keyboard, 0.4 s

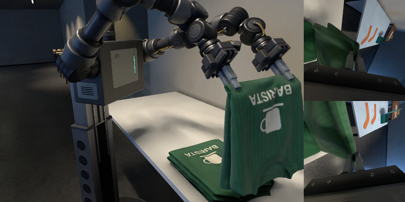R 221 148 622, 30 69 -66, 28 -73 -63, 9. L 413 147 708, 30 69 -66, 28 -73 -63, 8. Base. Camera 555, -1 28 96, 100 4 0

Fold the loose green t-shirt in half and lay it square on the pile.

R> d5 f17 s8 k2 q1 l1 x4 L> d4 f16 s7 k2 q1 l1 x4
